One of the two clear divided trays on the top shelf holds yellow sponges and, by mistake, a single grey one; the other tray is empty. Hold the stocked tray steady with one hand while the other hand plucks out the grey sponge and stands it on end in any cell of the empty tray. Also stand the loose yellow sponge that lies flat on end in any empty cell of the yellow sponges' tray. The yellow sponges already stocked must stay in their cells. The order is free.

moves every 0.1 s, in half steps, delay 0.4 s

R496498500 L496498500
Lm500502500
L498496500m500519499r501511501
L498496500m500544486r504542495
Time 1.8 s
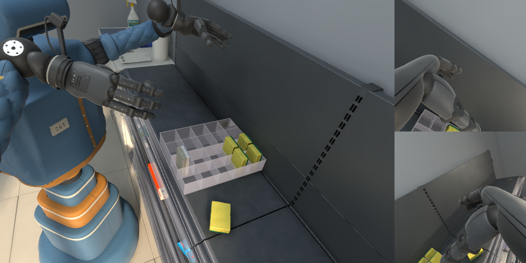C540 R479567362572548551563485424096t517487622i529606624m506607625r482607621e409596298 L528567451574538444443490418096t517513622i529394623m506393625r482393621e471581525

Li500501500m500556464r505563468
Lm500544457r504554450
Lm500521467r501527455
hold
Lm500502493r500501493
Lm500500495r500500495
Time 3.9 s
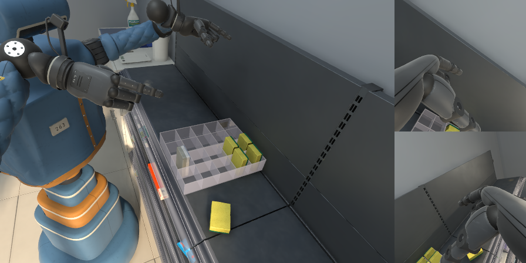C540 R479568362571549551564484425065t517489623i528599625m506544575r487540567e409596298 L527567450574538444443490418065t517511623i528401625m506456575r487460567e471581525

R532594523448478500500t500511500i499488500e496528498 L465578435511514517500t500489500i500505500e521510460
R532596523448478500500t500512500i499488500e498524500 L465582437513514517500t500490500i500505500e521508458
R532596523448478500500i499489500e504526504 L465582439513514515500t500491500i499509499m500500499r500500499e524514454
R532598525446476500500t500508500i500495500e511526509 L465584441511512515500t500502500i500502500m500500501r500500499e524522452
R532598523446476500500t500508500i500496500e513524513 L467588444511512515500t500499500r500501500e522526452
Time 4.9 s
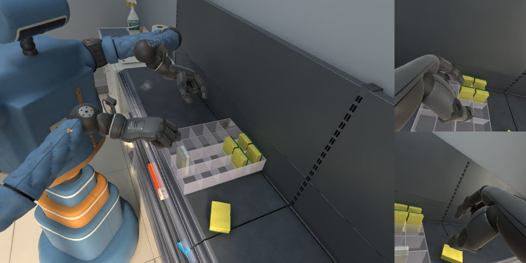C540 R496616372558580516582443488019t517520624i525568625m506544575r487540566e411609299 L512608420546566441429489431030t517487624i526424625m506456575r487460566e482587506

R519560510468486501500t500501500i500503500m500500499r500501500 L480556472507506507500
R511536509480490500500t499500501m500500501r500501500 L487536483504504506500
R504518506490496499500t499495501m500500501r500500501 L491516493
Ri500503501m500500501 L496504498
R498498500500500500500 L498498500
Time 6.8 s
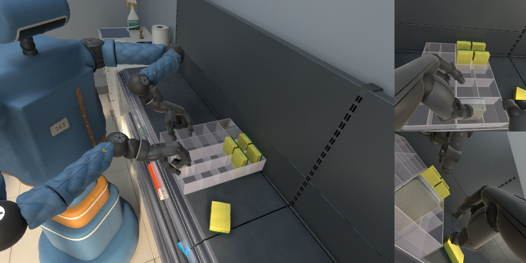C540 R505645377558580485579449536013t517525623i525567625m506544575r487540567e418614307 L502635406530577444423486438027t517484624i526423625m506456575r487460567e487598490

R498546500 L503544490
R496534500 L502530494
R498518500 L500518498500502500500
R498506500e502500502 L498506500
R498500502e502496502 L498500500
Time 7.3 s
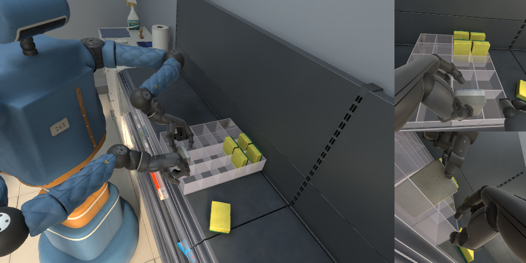C540 R505658375557581485579451536013t517525623i525567625m506544575r487540567e417621307 L504648402530577444422486439027t517484624i526423625m506456575r487460567e487604488

Re502498500
hold
hold
Rt500502500i500498500 Lt500496500i500502500
Rt500504500i499495500 Lt500490500i499508500
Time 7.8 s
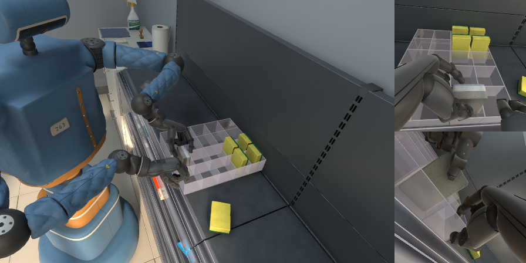C540 R505662375557581485579451536013t517525623i525567625m506544575r487540567e416624308 L504652402529577444422486439027t517484624i526423625m506456575r487460567e487607487

Lt500487500i499511500
Rt500504500i499495500 Lt500488500i499511500
Rt500503500i499495500 Lt500499500i500501500
Rt500503500i500495500 Lt500495498i499506498m500500499r500500499
Rt500503500i500495500 Lt501489497i499511497m500500497r500500497
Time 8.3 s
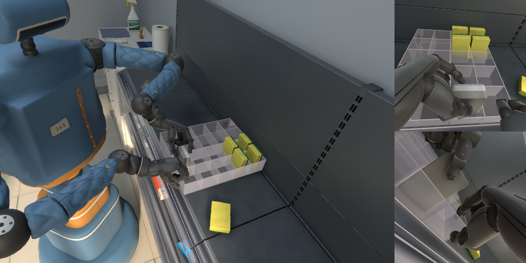C540 R505662375557581485579451536010t517528623i525564625m506544575r487540567e416624308 L504652402529577444422486439020t517479624i526428625m506456575r487460567e487607487

Rt500503500i500495500 Lt501487497i499512497
Rt500503500i500495500 Lm500500497r500500497
Rt500504501i500494500 Lm500500497r500500497
Rt500504500i500499499 Lm500500497r500500497
Rt500504500i500499499 Li499507498m500500497r500500497
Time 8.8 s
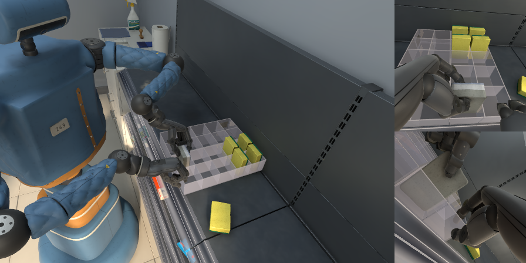C540 R505662375557581485579451536001t517532623i524557625m506544575r487540567e416624308 L504652402529577444422486439007t517470623i525437624m506456573r487460565e487607487

Rt500502499i499495498 Lt501493498m500500497r500500497
Rt500506498i499492498m500500499r500500499 Lm500500497
Rt501509497i499488496m500500497r500500497 Lm500500497r500499497
Rt501510497i499487496 Lm500500497
Rm500500497r500500497 Lm500500497
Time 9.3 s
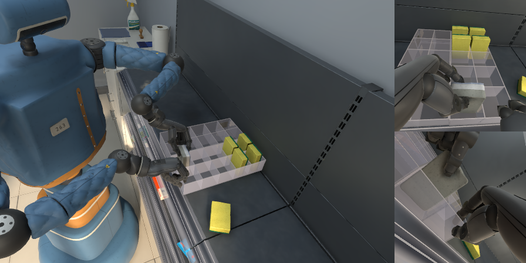C540 R505662375557581485579451536000t517536624i524554625m506544575r487540567e416624308 L504652402529577444422486439003t517467623i525439624m506456569r487460561e487607487

Rm500500497r500500497 Lm500499498r500499499
Rm500500497
Ri499487495m500500497r500500497 Lr500499499
Lt501493498r500499499
Rm500500497r500500497 L496496500
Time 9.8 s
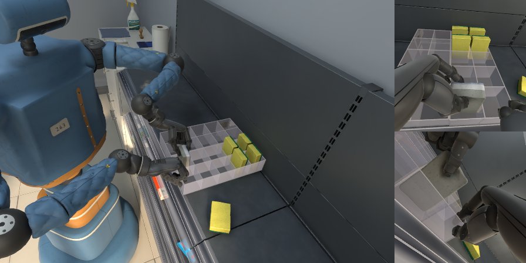C540 R506662375557581485579451536000t516536624i524553626m506544572r487540563e416624308 L504652402529577444422486439002t517467622i525439624m506456564r487459557e487607487

L496490500
L498480500
Rt502511496m500500497r500501498 L498464500
L498448500e500470498
L498434502e500462502
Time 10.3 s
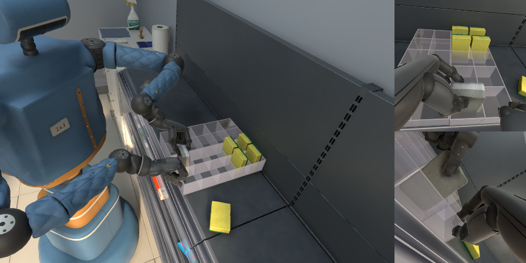C540 R506662375557581484579451536000t516536624i524552625m506544567r487540559e417624308 L504652402529577444422486439003t517467622i525439624m506455564r486457556e487607487

Rm500501499r500502499 L498428506e501462508
L503438518e497468516
L509450533
L517470555
L522488570500498500500
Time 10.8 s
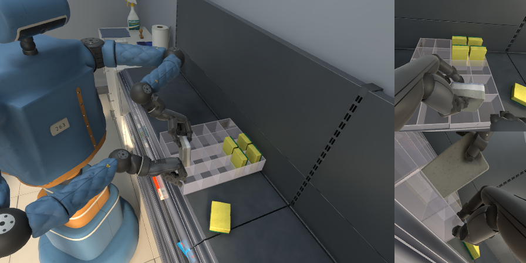C540 R506662375557581484579451536000t516537623i524552625m506544564r487541557e416623308 L504639402529577444422486439002t516466622i525439624m506455564r486457556e487601488

L522498572
L520502567
L514504547e482500550
L508502527
L501498512
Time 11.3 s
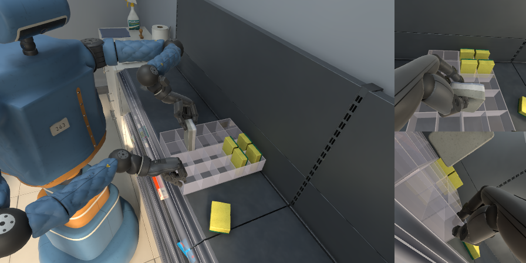C540 R506662375557581484579451536000t516537623i524552625m506545564r486543556e416624308 L509631415530577444422485439002t516466622i525439624m506455564r486457556e485596500

hold
hold
hold
hold
hold
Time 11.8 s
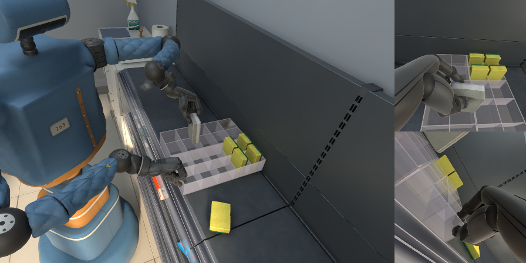C540 R506662375557581484579451536000t516537623i524552625m506545564r486543556e416623308 L512632425530577444422485439002t516466622i525439624m506455564r486457556e481597513

L498498496
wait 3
L496502500
L498510500500498502500
L498518500498496502500
L498524500498498502500
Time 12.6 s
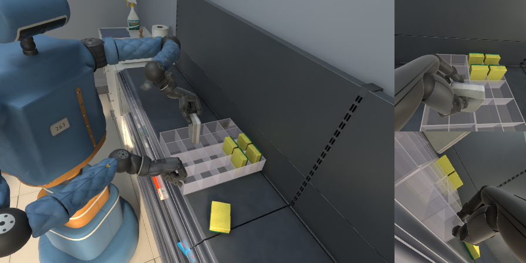C540 R506662375557581484579451536000t516537623i524552625m506545564r486543556e416623308 L512632424530577444422486439002t516466622i525439624m506455564r486457556e481597512

L496528500498500502500
L498532502
L498540500
L498544500
L496544500e500518498
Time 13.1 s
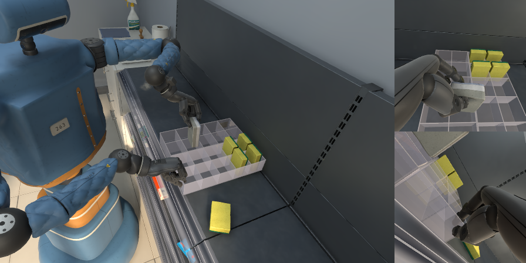C540 R506662375557581484579451536000t516537623i524552625m506545564r486543556e416623308 L512637424529577444424484438002t516466622i525439624m506455564r486457556e481599512

L496542500
L498528498
L498516498
L496504500
L496500500
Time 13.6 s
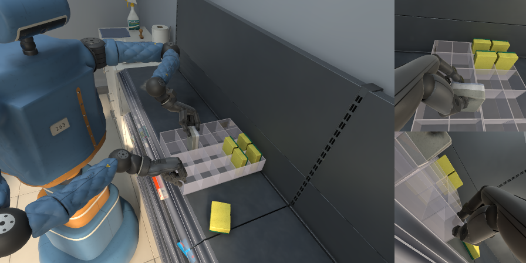C540 R506662375557581484579451536000t516537623i524552625m506545564r486543556e416623308 L512649425529577444424483438002t516466622i525439624m506455564r486457556e480605513

hold
hold
Rt502508498i499491497 Lt501494499
R496496498t501503499i500497499 L498496498t501503501i500497501m500501502r500501502
Rt500499500i500500499 Lt501521503i502480503m500500506r500501505
R496496498t500499500i500500499 Lt501533501i503469501m500501510r500502509
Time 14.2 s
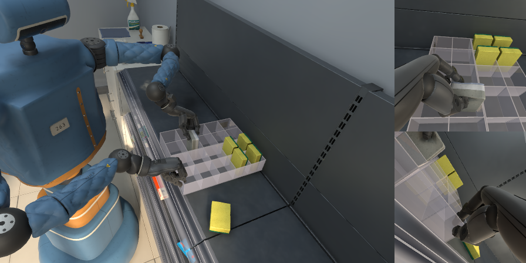C540 R506662375557581484579451536000t516537623i524552625m506545564r486543556e416623308 L512652425529577444424483438002t516466622i525439624m506455564r486457556e480607512

R494492498t500499500i500500499 L496496500t500532499i503470499m500500509r500501508
R494484498t500498500i500503500 Lt500519498i502483498
R494466498t500495499i501507499m500500502r500499502 Li501494499r500500503
R494450498t501488499i502518498m500499505r500499505 Lm500500501
R489440491i502519499m500498507r500499505 L498492500
R481438484t500493500i501510499m500499507r500499505e490460477 L498486500
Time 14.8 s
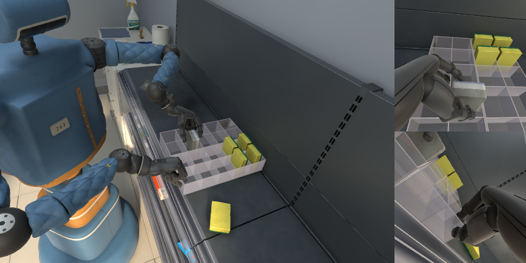C540 R506661375557581484579451536000t516534624i524555626m506545564r486543556e416623308 L512652425529577444424483438044t517494625i527412626m506456573r487459564e480607512

R463438469t500499501i500501500m500500506r500499505e473458464 L498472498
R448442454r500499505e452462454 L500460496
R435446441m500500503r500499504e431464443 L503452486502504500500
R424450434e417464443 L510454473502508500500
R422452432m500500501e405464444 L522464454504514498500
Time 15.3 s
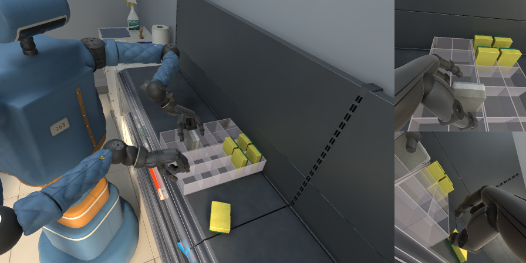C540 R503649373557581485579451536018t517523623i526572625m506543570r487542561e415616305 L512651425529577444424483438054t517502623i528406625m506456575r487459567e480606513

R424450434e400466452 L533472435504520498500
R433456439e405470466 L540486420504526498500
R441462447500500500500 L543494412506530498500
R457472463 L545504410506530498500
R474482480 L545512410506530498500e512502429
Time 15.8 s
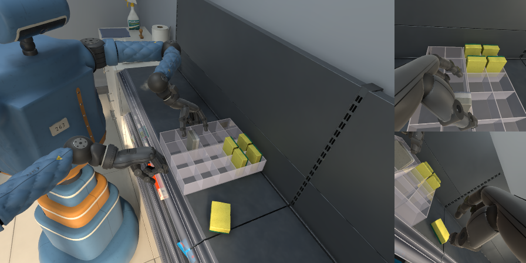C540 R486635358558580485579450536016t517523624i526569625m506543575r487540567e396606290 L515641419526578443420485442054t517502623i528406625m506456575r487459567e482601508

R489490493 L545520410506530496500e510504423
L545524412506530496500e506510421
L541530414506530498500e500518422
L539532417504528498500e495520416
L534534427504524496500
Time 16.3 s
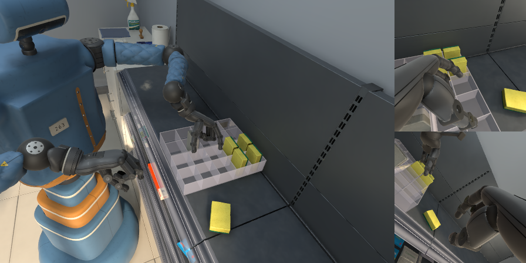C540 R472626345558580485579450536016t517523624i526569625m506543575r487540567e375600284 L526641395511581443407488465054t517502623i528406625m506456575r487459567e487600491

L527532442504520496500
R498498502 L519522460502514498500
L510514479500508498500
L503506494500504498500
hold
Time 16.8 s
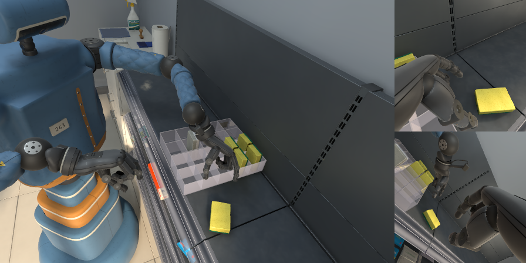C540 R472626345557580485579450536016t517523624i526569625m506543575r487540567e374600283 L537649371498584446401492490054t517502623i528406625m506456575r487459567e486604469

hold
hold
hold
L498498504
L498498506
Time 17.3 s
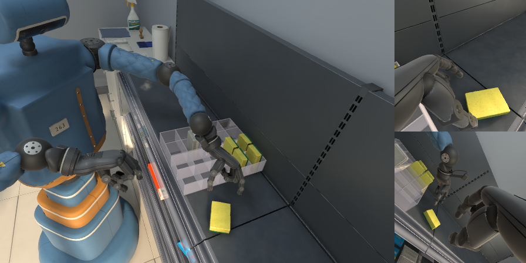C540 R472626345557580485579450536016t517523624i526569625m506543575r487540567e374600283 L540653365495585448400493498054t517502623i528406625m506456575r487459567e485606462

hold
L498498504
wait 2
L498504498
L496516494
R500498502 L495532488500502500500
L495544484
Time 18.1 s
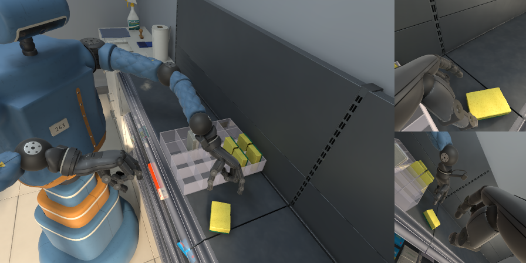C540 R472626345557580485579450536016t517523624i526569625m506543575r487540567e374600283 L541653365495585448400493498054t517502623i528406625m506456575r487459567e485606462

L493548483498502500500
L493544485
L495536490500502500500e490516473
L498528494
L498516498
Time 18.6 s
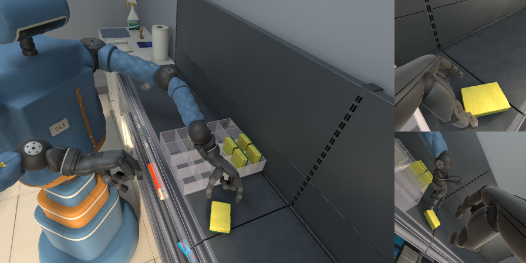C540 R472626345557580485579450536016t517523624i526569625m506543575r487540567e374600283 L540661362494585448400493499054t517502623i528406625m506456575r487459567e484610459

L498510502
L498504502
hold
hold
hold
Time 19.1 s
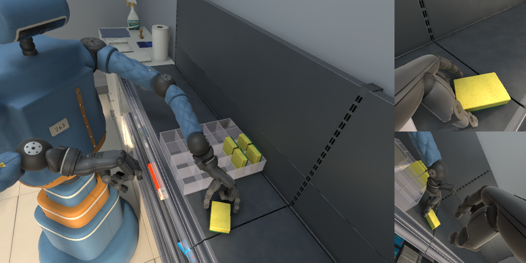C540 R472626345557580485579450536016t517523624i526569625m506543575r487540567e374600283 L539670359493585448400492500054t517502623i528406625m506456575r487459567e481615454

Lt500492500i499507500
Lt500487500i499513500
Lt500486500i499514500
Lt500487500i499513500
Lt500496500i500504500r500500499
Lt500493500i499507500m500500497r500500497
Lt500490499i499510499
